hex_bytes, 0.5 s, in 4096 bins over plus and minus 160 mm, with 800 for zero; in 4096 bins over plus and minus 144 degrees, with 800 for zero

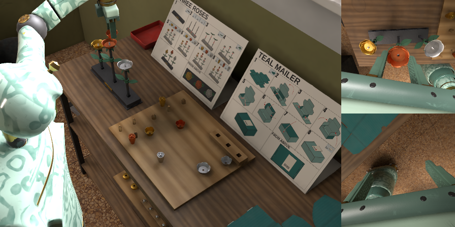R 171 901 243, 0 100 0, 17 0 -99, 110. L -222 860 1225, 0 100 0, 35 0 -94, 43. Base. Camera 1127, 0 73 68, 100 1 0

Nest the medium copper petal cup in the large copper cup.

80080080080080080000073C82F8B48078027F9B33800800800
